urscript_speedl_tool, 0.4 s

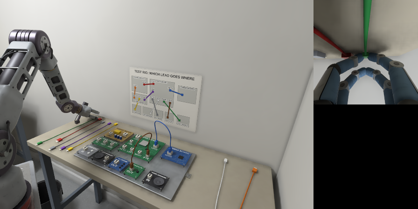R -401 505 1102, 39 58 72, -88 -2 48, 6, tips 18 -11 146, 18 11 145, -18 5 145, -18 -4 145. Base. Camera 531, 1 35 94, 100 -3 0

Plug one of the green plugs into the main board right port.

speedl(in_tool([0.000, 0.000, 0.000, 0.00, 0.00, 0.00]), a=5)
rq_move(255)
set_thumb([0.001, 0.005, -0.005])
set_index([0.000, -0.006, -0.007])
set_middle([0.000, 0.106, 0.085])
set_ring([0.000, -0.104, 0.085])
set_base([0.000, 0.000, 0.000])
